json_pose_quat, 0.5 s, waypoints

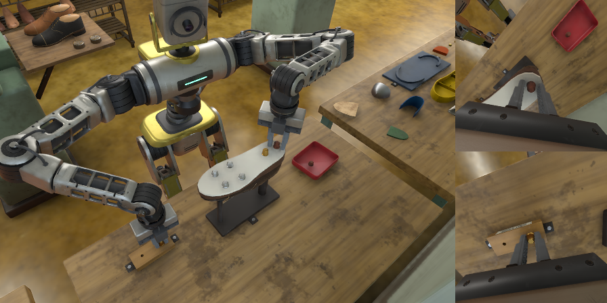R 377 -283 34, 0 0 -100, 1 100 0, 16. L 388 93 221, 0 0 -100, 79 61 0, 26. Base. Camera 820 -358 862, -56 37 -74, 55 83 1
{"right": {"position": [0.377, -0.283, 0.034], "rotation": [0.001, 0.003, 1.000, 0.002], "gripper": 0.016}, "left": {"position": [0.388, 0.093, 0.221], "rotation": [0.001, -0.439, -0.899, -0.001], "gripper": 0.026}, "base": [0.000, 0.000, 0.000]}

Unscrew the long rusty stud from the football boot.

{"right": {"position": [0.377, -0.283, 0.035], "gripper": 0.000}, "left": {"position": [0.388, 0.093, 0.222], "rotation": [0.001, -0.438, -0.899, -0.001], "gripper": 0.000}}
